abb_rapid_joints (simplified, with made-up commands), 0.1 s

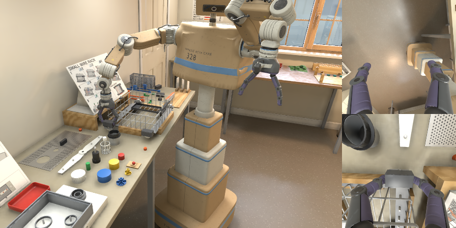R joints 85 24 -128 53 -54 20 -164, 476 -348 65, -1 1 -100, 35 -94 -2, 54, tips 0 -35 146, 0 36 146. L joints 130 -13 103 94 84 38 -79, 370 421 397, 0 0 -100, 0 -100 0, 126, tips 0 75 146, 0 -74 147. Torso joints 646. Base. Camera 1256 679 725, -72 -54 -43, -61 79 3
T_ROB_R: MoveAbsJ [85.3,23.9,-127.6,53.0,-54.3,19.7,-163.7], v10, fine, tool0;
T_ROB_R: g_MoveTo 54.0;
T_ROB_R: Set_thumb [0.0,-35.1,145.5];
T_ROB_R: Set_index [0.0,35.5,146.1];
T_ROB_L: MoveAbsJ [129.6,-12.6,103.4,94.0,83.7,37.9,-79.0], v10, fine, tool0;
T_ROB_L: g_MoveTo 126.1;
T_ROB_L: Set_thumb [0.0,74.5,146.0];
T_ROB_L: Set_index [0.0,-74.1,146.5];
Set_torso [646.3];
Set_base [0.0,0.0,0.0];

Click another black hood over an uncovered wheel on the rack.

T_ROB_R: MoveAbsJ [84.7,23.6,-127.7,52.4,-53.9,19.6,-163.7], v30, fine, tool0;
T_ROB_R: g_MoveTo 39.1;
T_ROB_R: Set_thumb [0.0,-3.8,135.6];
T_ROB_R: Set_index [0.0,-9.4,128.2];
Set_base [0.2,0.1,0.0];
